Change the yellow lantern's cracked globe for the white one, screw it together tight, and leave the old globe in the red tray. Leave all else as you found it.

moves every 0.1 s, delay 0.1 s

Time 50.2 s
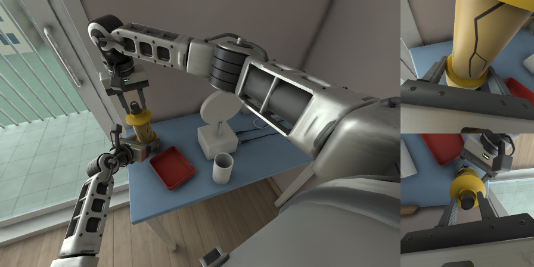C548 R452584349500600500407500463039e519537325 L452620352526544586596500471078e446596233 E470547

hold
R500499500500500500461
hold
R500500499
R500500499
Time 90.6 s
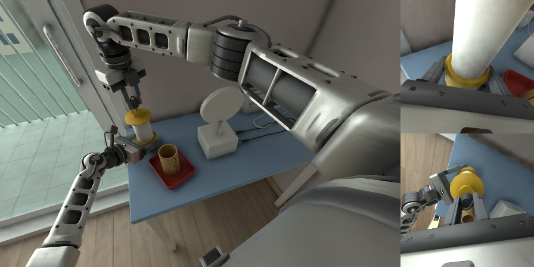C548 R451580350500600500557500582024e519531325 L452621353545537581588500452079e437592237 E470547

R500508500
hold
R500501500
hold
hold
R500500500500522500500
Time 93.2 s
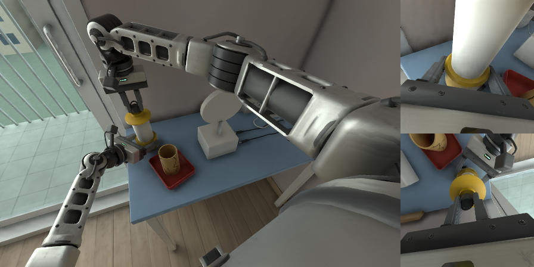C548 R451584350500600500405500469024e518536325 L452621353545538581588500452079e437592237 E470547

R499500500501553500500
R500500500501553500500
R500500501500553500500
R500500501500553500500
R500500500501553500500
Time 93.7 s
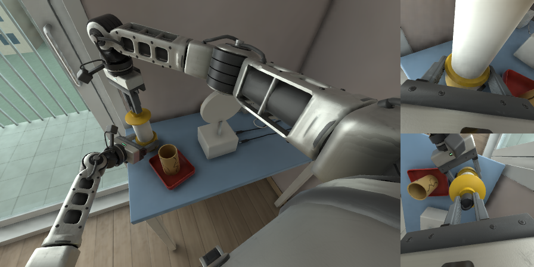C548 R451584350500600500430501571024e518538324 L452621353545538581588500452079e437592237 E470547

R501500500501553500500
R501500501500550500515
R501500501500531500500
R500500500
R500500499500502500500
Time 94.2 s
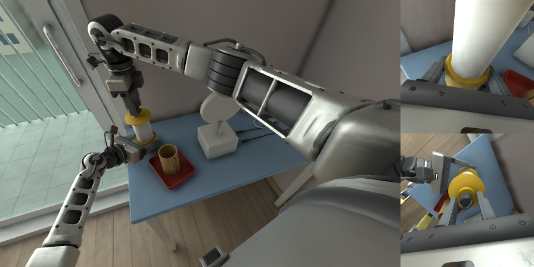C548 R451584350500600500500500600039e518539324 L452621353545537581588500452079e437592237 E470547

R499500499500496500500
R500500500500477500500
R500500500500457500500
R500500500500448500500
R500500500500447500500e500500500
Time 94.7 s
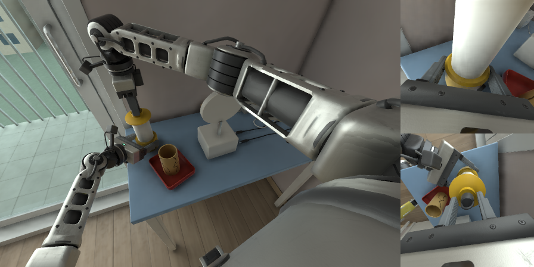C548 R451584350500600500458500591039e518538324 L452621353545537581588500452079e437592237 E470547

R500500500500446500500
R500500500500446500500
R500499500500447500500
R500499500500447500500
R500500500500446500500
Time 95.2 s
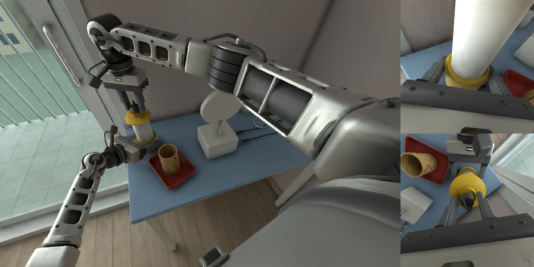C548 R451584350500600500401500511039e518537324 L452620353545537581588500452079e437592237 E470547

R500500500500446500500
R500500500500446501500
R500500500500447500500
R500500500500447500500
R499499500500446500500
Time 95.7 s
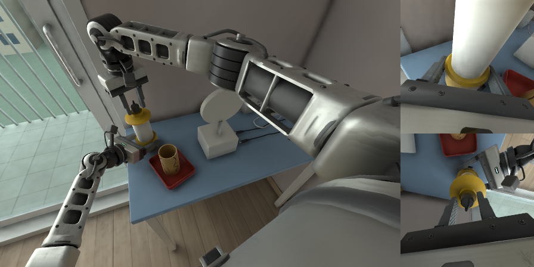C548 R451584350500600500439500421039e518535325 L452620353545537581588500452079e437592237 E470547

R500500500500446500500
R500500500500447500500
R500500500500447500500
R500500500500446500500
R500500500500446500500
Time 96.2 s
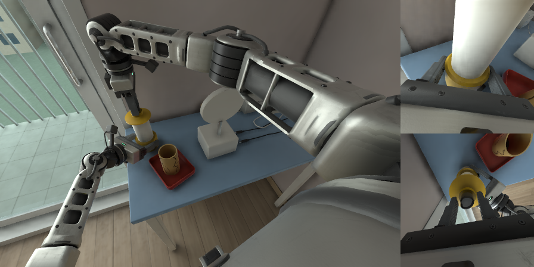C548 R451584350500600500536500407039e518534325 L452620353545537581588500452079e437592237 E470547

R500499500500447500500
R500499500500447500500
R501500500500446500500
R501500500500446500500
R500500500500447500500
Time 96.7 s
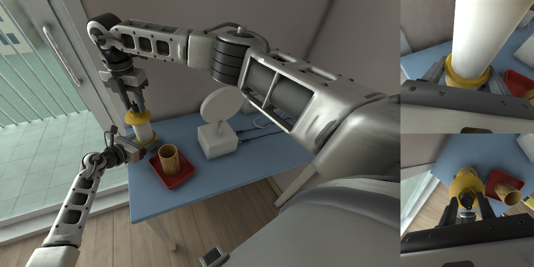C548 R451583350500600500598500482039e519533325 L452620353545537581588500452079e437592237 E470547

R499500500500447499500
R500500500500446499500
R500500500500446500500
R500499500500450500500
R500499500500469500500
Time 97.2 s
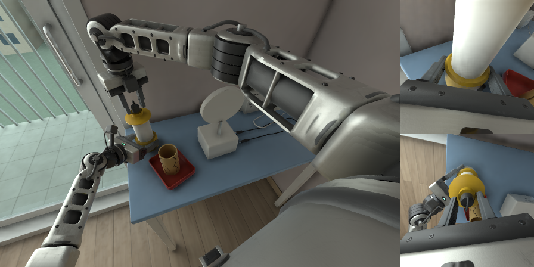C548 R451583350500600500567500574039e519532325 L452620353545537581588500452079e437592237 E470547

hold
hold
R500500500500500500461
hold
hold
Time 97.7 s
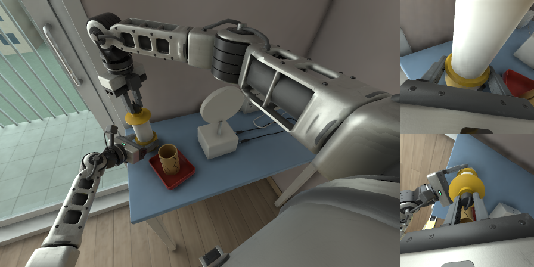C548 R451583350500600500552500585025e519532325 L452620353545537581588500452079e437592237 E470547

hold
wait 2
R500501500500523500500
R500501500500546500500
R500501500500553500500
R500500500500553500500e500506499
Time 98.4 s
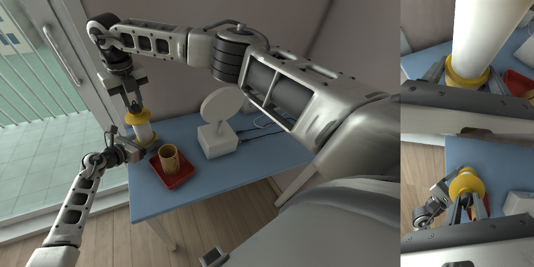C548 R451583350500600500584500555024e519532325 L452620353545537581588500452079e437592237 E470547

R500501500500553500500
R500501500500554500500
R500501500500554500500
R500501500500553500500
R500501500500553500500
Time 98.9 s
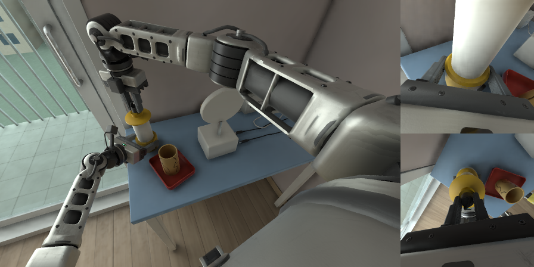C548 R451584350500600500590500457024e518534325 L452621353545537581588500452079e437592237 E470547

R500501500500554500500
R500501500500554500500
R500501500500554500500
R500501500500554500500
R500501500500553500500
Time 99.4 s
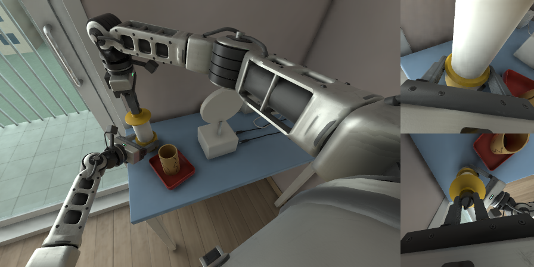C548 R451584350500600500510500400024e518535325 L452621353545537581588500452079e437592237 E470547

R500501500500553500500
R500501500501554500500
R500501500501554500500
R500501500500554500500
R500501500500554500500
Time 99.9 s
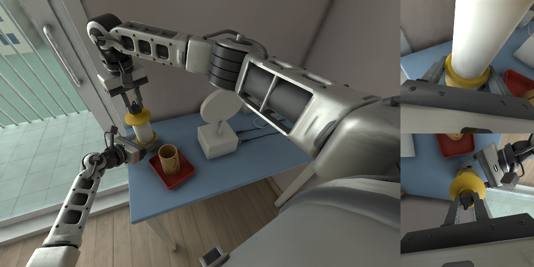C548 R451584350500600500427500432024e518536325 L452621353545537581588500452079e437592237 E470547

R500501500500553500500
R500501500500553500500
R500501500500554500500
R500501500500554500500
R500501500500553500500
